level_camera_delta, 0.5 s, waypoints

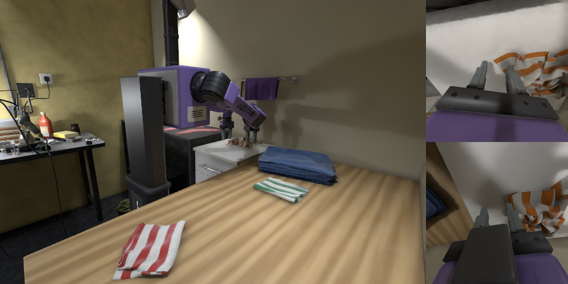R 261 333 1271, 0 100 0, -72 0 70, 42. L 102 336 1376, 0 100 0, 90 0 44, 42. Base. Camera 1230, 0 26 97, 100 -1 0

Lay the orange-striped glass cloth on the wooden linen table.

R505535501497481498500 L502534499502502495500 B500500500
